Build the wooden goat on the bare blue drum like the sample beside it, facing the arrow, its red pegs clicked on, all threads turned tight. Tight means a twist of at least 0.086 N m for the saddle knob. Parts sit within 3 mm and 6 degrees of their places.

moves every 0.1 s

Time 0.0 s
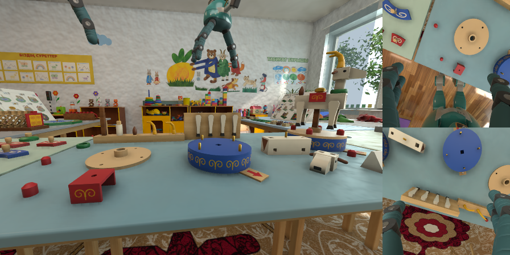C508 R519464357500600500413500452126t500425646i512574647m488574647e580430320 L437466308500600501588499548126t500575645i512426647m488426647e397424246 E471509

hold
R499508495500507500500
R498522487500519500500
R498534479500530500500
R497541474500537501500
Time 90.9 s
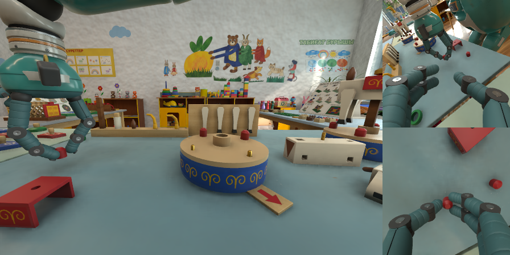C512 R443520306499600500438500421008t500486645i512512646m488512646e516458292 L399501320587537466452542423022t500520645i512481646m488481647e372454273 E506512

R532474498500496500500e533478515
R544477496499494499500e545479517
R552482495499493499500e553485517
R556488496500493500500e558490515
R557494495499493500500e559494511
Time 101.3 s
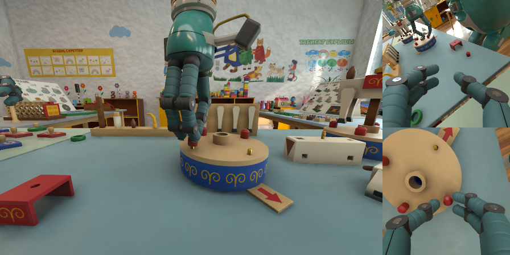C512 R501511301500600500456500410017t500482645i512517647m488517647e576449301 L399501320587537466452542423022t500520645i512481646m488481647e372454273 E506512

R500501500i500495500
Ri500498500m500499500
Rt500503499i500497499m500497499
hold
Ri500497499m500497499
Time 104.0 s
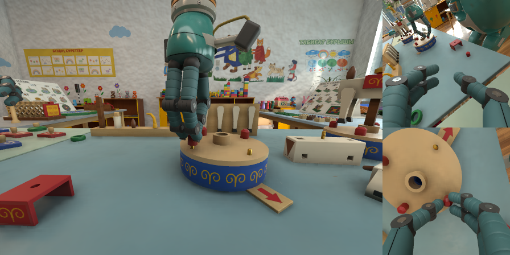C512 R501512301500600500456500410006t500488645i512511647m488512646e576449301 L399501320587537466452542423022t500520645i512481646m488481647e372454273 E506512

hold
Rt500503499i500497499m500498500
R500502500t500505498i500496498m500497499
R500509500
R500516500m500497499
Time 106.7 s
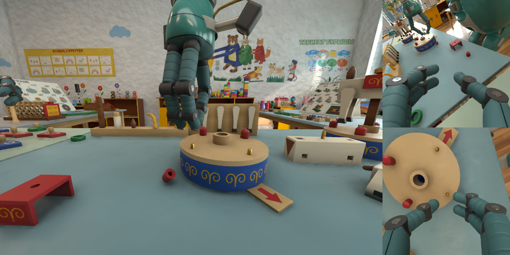C512 R501507301500600500456500410021t500480645i512519646m488519646e576447301 L399501320587537466452542423022t500520645i512481646m488481647e372454273 E506512

hold
hold
hold
hold
hold
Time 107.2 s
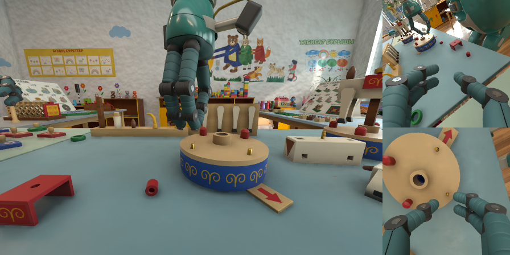C512 R501507301500600500456500410022t500480645i512519646m488519646e576447301 L399501320587537466452542423022t500520645i512481646m488481647e372454273 E506512

hold
hold
hold
hold
hold
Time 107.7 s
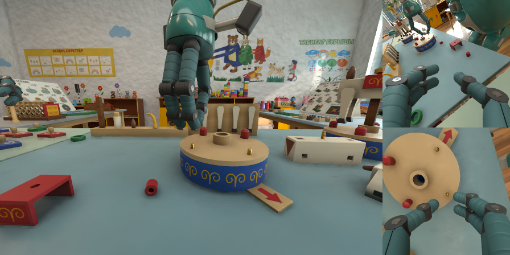C512 R501507301500600500456500410022t500480645i512519646m488519646e576447301 L399501320587537466452542423022t500520645i512481646m488481647e372454273 E506512

hold
hold
hold
hold
hold
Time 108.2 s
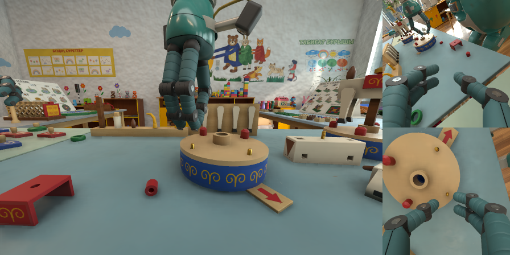C512 R501507301500600500456500410022t500480645i512519646m488519646e576447301 L399501320587537466452542423022t500520645i512481646m488481647e372454273 E506512

hold
hold
hold
hold
hold
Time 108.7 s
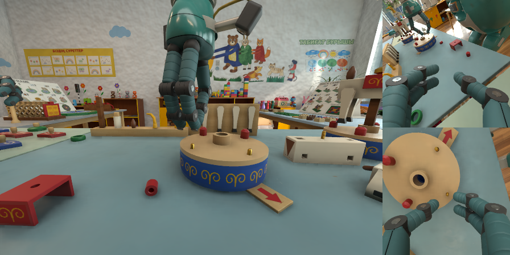C512 R501507301500600500456500410022t500480645i512519646m488519646e576447301 L399501320587537466452542423022t500520645i512481646m488481647e372454273 E506512

hold
hold
R501496514500493500500i500501500 L509501499502511503500t500501500m500499500
R501493529500484500500e500499500 L520502497505524506500
R501494542500477500500 L528501495507533507500
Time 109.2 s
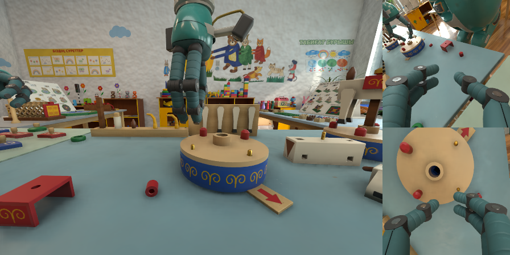C512 R501505310500600500471500404022t500480645i512519646m488519646e576447301 L405502319574544449433542439023t500521645i512481646m488480647e374453277 E506512

R501496550500473500500 L532501493508538508500
R502502552500471500500 L534502492509541508500e521489525
R502506550501472501500 L535502492511541506500e521488523
R501508540501477500500 L535502491512541504500e521488521
R500508529501483500500 L534502490512541502500e521487518
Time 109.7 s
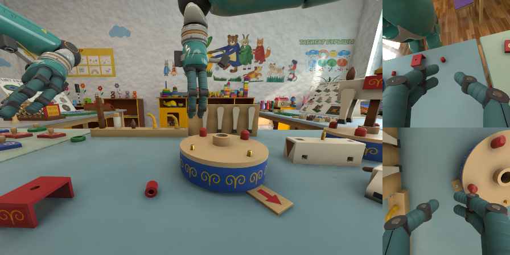C512 R501508335500600499519499402022t500480645i512519646m488519646e570453303 L423504313514563424408537513023t500521645i512481646m488480647e385448289 E506512

R500505515501491500500 L534502490512541500500
R501502505501497500500 L534502490512540498500
R500500500 L534502489512540496500
L533502488511541495500
L533502488510541493500
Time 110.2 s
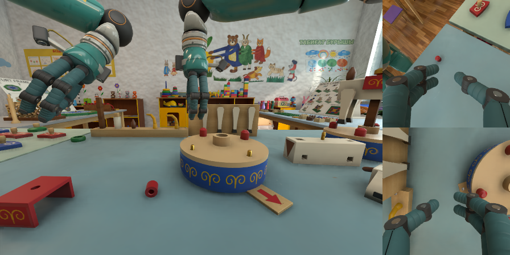C512 R502509338500600500524500403022t500480645i512520646m488519646e569455304 L440505308465579450450529582023t500521645i512481646m488480647e397442298 E506512

L532502488508540491500e521489510
L531502488507540490500e520489508
L531503488505540489500e518491507
L531503488503540488500
L530503489502541488500
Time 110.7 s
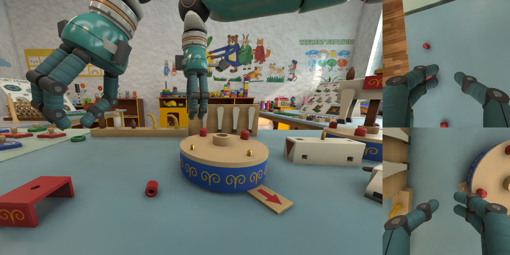C512 R502509338500600500524500403022t500480645i512520646m488519646e569454303 L458507302459591492529521593023t500521645i512481646m488480647e408437303 E506512

L529505489500541488500
L529508490498540488500
L529509490495540488500e505504505
L528509491494540489500e505504504
L528510491492541490500
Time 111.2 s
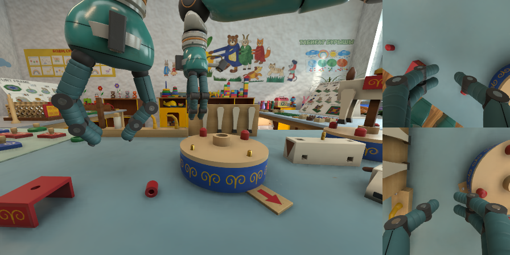C512 R502509338500600500524500403022t500480645i512520646m488519646e569454303 L475511297482598510589513543023t500521645i512481646m488480647e413439306 E506512

L528510491491541491500
L528509492490539492500
L526510493490536494500e511512508
L518516495493526497500e512512508
L510520497496514498500
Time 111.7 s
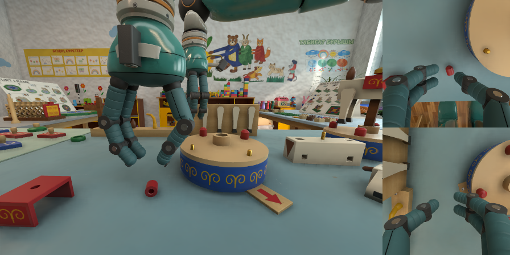C512 R502508338500600500524500403022t500480645i512520646m488519646e569454304 L488519293495600501598505481023t500521645i512481646m488480647e418446311 E506512

L504514499498506499500
hold
hold
hold
L500505500
L500511500
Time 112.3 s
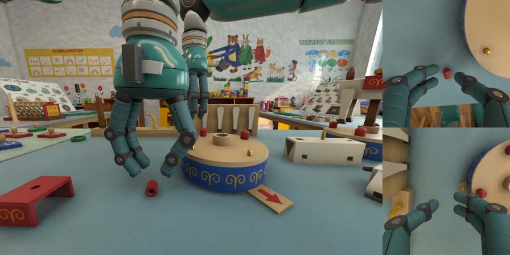C512 R502508338500600500524500403022t500480645i512520646m488519646e569454304 L488522293496600500597504478023t500521645i512481646m488480647e419450312 E506512

L500511500
L500509501
L500508500
L500508500
hold
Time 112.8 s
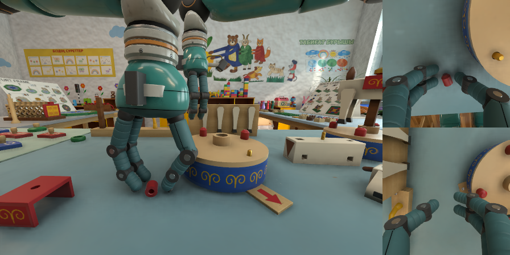C512 R502508338500600500524500403022t500480645i512520646m488519646e569454304 L489527293496600500597504478023t500521645i512481646m488480647e420453313 E506512

hold
L500500500
L500499500500500500500t500497501i500503500m500504500
Lt500499500i500502500m500502500
Lt500498499m500503499
Lt500498499i500503499m500503499
hold
Lt500499501i500501500m500501500
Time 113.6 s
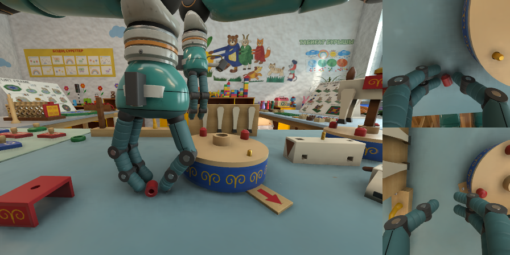C512 R502508338500600500524500403022t500480645i512520646m488519646e569454304 L489527293496600500597504478016t500518644i512484646m488484646e420453313 E506512

Lt500499500i500501500
Lt500500501i500499501
Lt500499500i500501500m500501500
Lt500501500i500499500m500499500
Lt500498500i500502500m500501500
Lt500497500i500503500m500502500
Lt500499500i500501500m500501500
Lt500498500i500501500m500501500
Lt500500501m500499500
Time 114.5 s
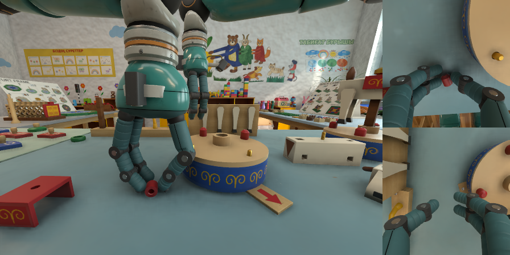C512 R502508338500600500524500403022t500480645i512520646m488519646e569454304 L489527293496600500597504478012t500515645i512486646m488485646e420453313 E506512

Lt500498500i500502500m500501500
Lm500502500
L500497500t500497499m500501500
L500494500m500501500
L500491500
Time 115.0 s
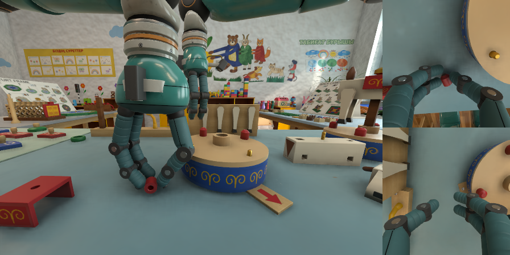C512 R502508338500600500524500403022t500480645i512520646m488519646e569454304 L489525293496600500597504478009t500513645i512488646m488486646e420452313 E506512

L499489500i500501500m500502500
L500487500
L500486500m500503499
L500491500
Lt500498500
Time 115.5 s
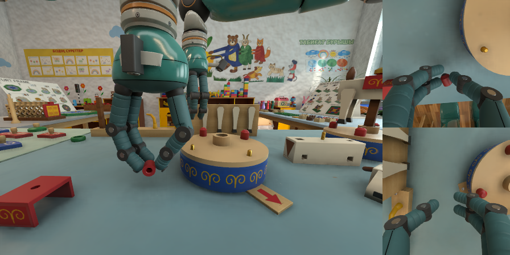C512 R502508338500600500524500403022t500480645i512520646m488519646e569454304 L488519293496600500598504478009t500513645i512489646m488486646e419449312 E506512

hold
hold
R517500498500491500500 Li500501500
R536500496500482500500 L500500500501498500500t500497499m500503499
R551500495500476500500e547499489 L498499502503489501500
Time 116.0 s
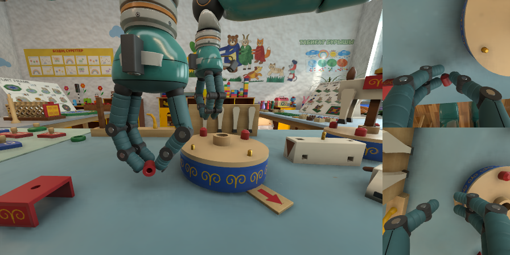C512 R512508337500600500541500409022t500480645i512520646m488519646e576455302 L488519293496600501598504482008t500513646i512489646m488486646e419449312 E506512

R556500494500473500500e550499484 L495497503506478503500
R548500494499476500500e542501485 L493496504508468505500t500498500
R535500496499482500500 L492496505510462506500t500499500m500502500
R518500498500490500500 L492496505510460508500i500499500e517487501
L492496506508460510500e519487501
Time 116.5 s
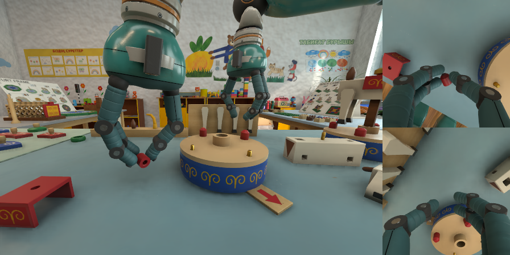C512 R531509334499600500569501427022t500480645i512520646m488519646e596455295 L484517296481598509588513546008t500513646i512489646m488486647e424443312 E506512

R500500500 L493496506506459511500e518489501
L493497507505459511500m500502499
L492497508504460512500t500499499
R500500500 L492498508501460512500
L491500508499459512500
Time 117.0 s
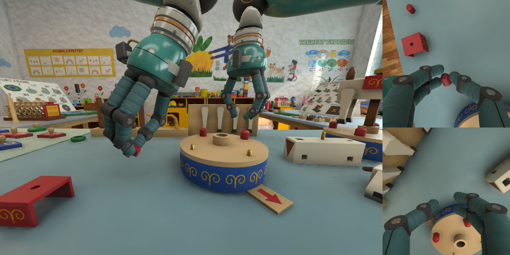C512 R531508335499600500569501427022t500480645i512520646m488519646e596455295 L479515299459591490525522594009t500513646i512489646m488486647e431441312 E506512

L491501508498459512500e499503501
L490501508496460512500t500498499i500501500m500503499
L490500509494460511500
L490501509492460509500
L489501509491460508500m500504499
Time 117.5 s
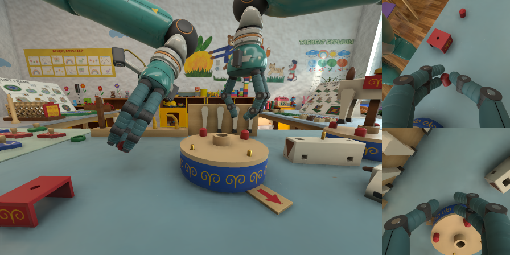C512 R531508335499600500569501427022t500480645i512520646m488519646e596455295 L474516303466578448447530580008t500513645i512489646m488486647e427445313 E506512

L488501508490460506500
L487502508489460505500
L487503508489460503500
L488503507488460501500e462509486
L488503506488460499500e459507481
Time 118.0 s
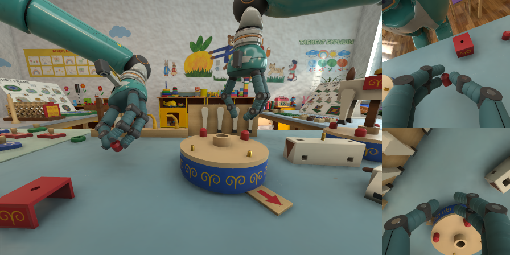C512 R531509335499600500569501427022t500480645i512520646m488519646e596455295 L468517307514562423408536512008t500513645i512489646m488486647e408452308 E506512

L487505506488460497500m500503499
L487506505489460495500
L487505504490460494500
L488504503491461492500
L489505503492462491500
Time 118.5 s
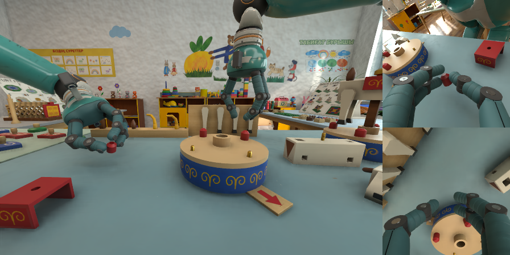C512 R531509335499600500569501427022t500480645i512520646m488519646e596456295 L462519310574542447433541439008t500513645i512489646m488486647e384457290 E506512

L491509502494470493500
L494513501496480495500
L498509501499490497500
hold
hold
hold
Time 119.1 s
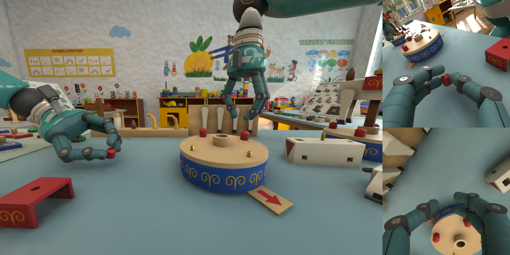C512 R531509335499600500569501427022t500480645i512520646m488519646e596456295 L460523311588534467454542422008t500513645i512489646m488486647e375458280 E506512

L500502499t500498500
L500503499501501500500
L500504500502501500500
L500503500502500500500m500502499
L500502500t500499499i500499500
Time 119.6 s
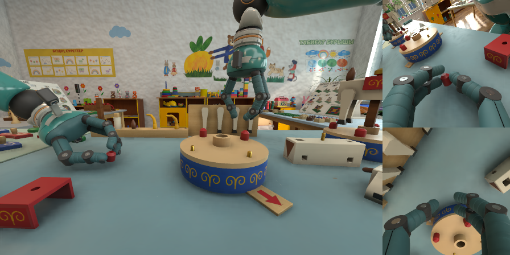C512 R531509335499600500569501427022t500480645i512520646m488519646e596455295 L460524311588535467453544423008t500513646i512489646m488486647e375459280 E506512

L500501500
L500503500m500502499
L500505500
L500506500t500497499i500501500m500503499
L500505500
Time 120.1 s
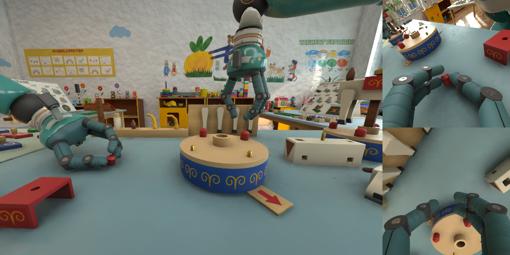C512 R531509335499600500569501427022t500480645i512520646m488519646e596456295 L460527311588535467453544423008t500513645i512489646m488486646e376460281 E506512

L500503500
hold
hold
Lt500498500
Lt500499500m500501500
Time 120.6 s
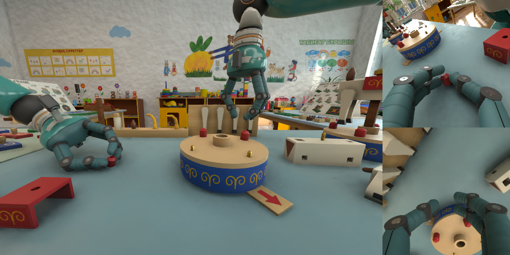C512 R531509335499600500569501427022t500480645i512520646m488519646e596456295 L460527311588535467453544423008t500513646i512490646m488486646e376460281 E506512

Lt500501500i500499500m500499500
Lt500502500i500497500m500498500
Lt500504500i500496500m500496500
Lt500505500i500495500m500495500
Lt500505500i500494500m500496500
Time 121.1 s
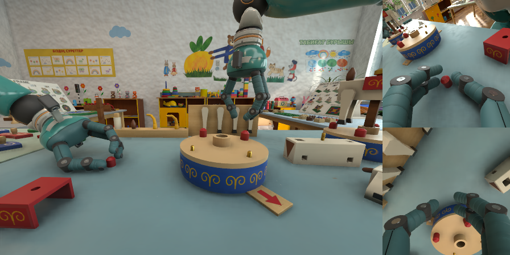C512 R531509335499600500569501427022t500480645i512520646m488519646e596456295 L460527311588535467453544423016t500517646i512485646m488482647e376460281 E506512

Lt500504500m500498500
hold
hold
L500499500i500499501
L500493500
L500486500i500499500
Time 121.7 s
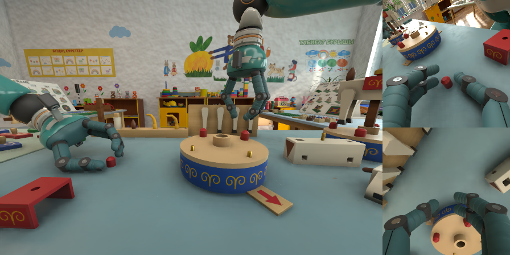C512 R531509335499600500569500427022t500480645i512520646m488519646e596455295 L460526311588535467453544423022t500520646i512481647m488481647e376459281 E506512

L500484500
L500483500
L500483500
L500485500
L500490500
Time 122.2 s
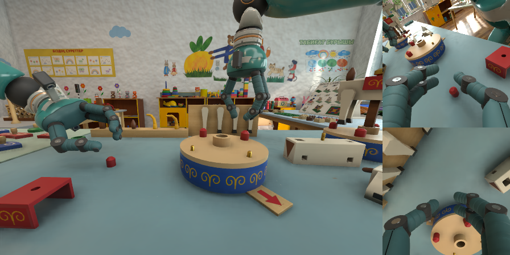C512 R531509335499600500569501427022t500480645i512520646m488519646e596456295 L460517311588535467453544423022t500520646i512481646m488481647e374456277 E506512

hold
hold
hold
R484496495500499500500 L492498505503507506500
R467491489500498500500 L483496510507514512500e509491511
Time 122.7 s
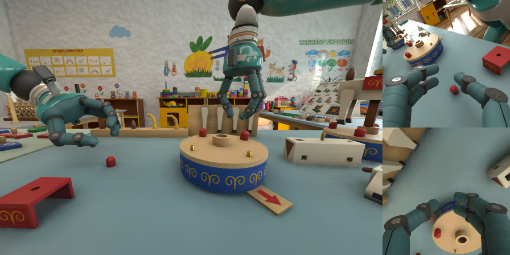C512 R526508333499600500569501428022t500480645i512520646m488519646e594455296 L458515312583542462445543428022t500520646i512481646m488481647e374455278 E506512

R453488485500497500500 L476495514511520517500
R445488482500497500500e458491513 L472494516514524521500
R441491480500497500500e452490512 L470493518516526521500
R441495480500497500500e451492509 L470493518518526519500
R442500481500497500500 L470493516521526518500
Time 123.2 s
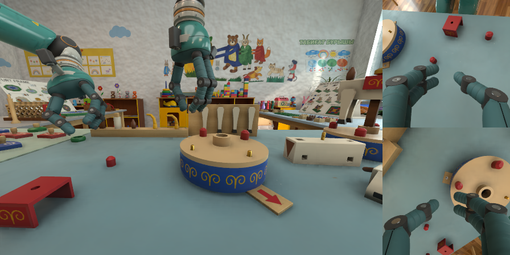C512 R496503322500600500573500432022t500480645i512520646m488519646e571451302 L441512321540578452409531474022t500520646i512481646m488481647e381448285 E506512

R442505481500497500500 L469493515523526516500
R443513481500497501500 L469494515524526513500
R445520482500497501500e451509498 L469494515524526511500
R450526483500497500500e453509494 L469495514524525508500
R456528485501497500500 L471495513523523505500
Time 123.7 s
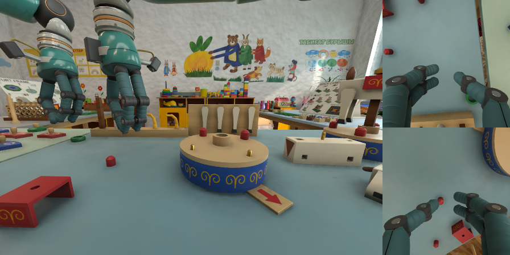C512 R466513312501600499577499436022t500480645i512520646m488519646e542454302 L423509330505599484405509530022t500520646i512481646m488481647e378444279 E506512

R471527491 L477496510519518504500
R487525496 L484497508514513502500
R497515499500500501500 L492499504507508501500
hold
R500500500 L500500500
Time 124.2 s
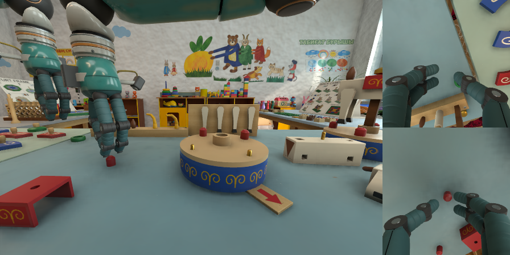C512 R460521310500600500578500437022t500480645i512520646m488519646e535460301 L416508333500600501411500546022t500520646i512481646m488481647e373446271 E506512

hold
R500501500
R501506501
R501511501t500501500i500498500m500499500
R500513500t500503499m500498499
R500512500t500503500i500498500m500497500
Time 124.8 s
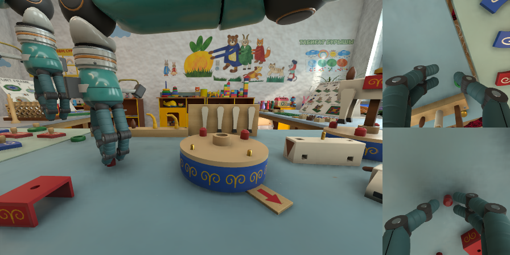C512 R460526311500600500578500437019t500481645i512518646m488518646e535462301 L416508333500600501411500546022t500520646i512481646m488481647e373446271 E506512

R500507500t500504500i500496500m500496500
Rt500504501 L500500500501500500500
Rt500504500i500496500m500496500
Rt500501500i500499500m500499500
Rt500503499i500498500m500497500
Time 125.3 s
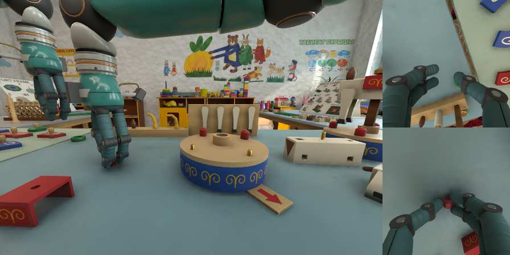C512 R460527311500600500578500437011t500486645i512514646m488514646e535464301 L416508333500600502411499546022t500520646i512481646m488481647e373446271 E506512

Rt500501500i500498500
Rt500502500m500499500
R500499500t500502499m500499499
R500490500t500504499i500498499m500498499
R502479500
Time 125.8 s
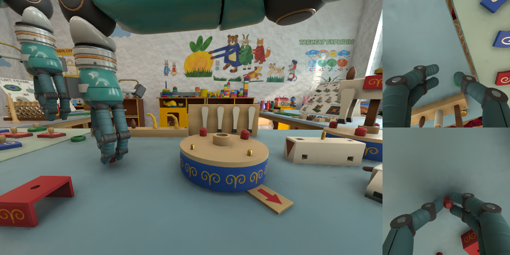C512 R460524310500600500578500437008t500488645i512513646m488513646e535463301 L416508333500600501411499546022t500520646i512481646m488481647e373446271 E506512

R513471497e515480502
R527467493
R542471490
R554480487t500502499
R561488486e561492502
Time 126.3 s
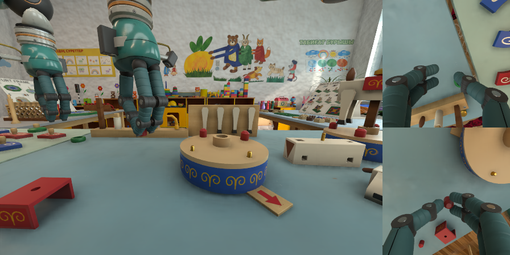C512 R481510306499600501578501437007t500488645i512513646m488512646e554454304 L416509333500600501411499546022t500520646i512481646m488481647e373446271 E506512

R560495486e560494497
R547504488 Le501501501
R532510492
R515507496
R505504498
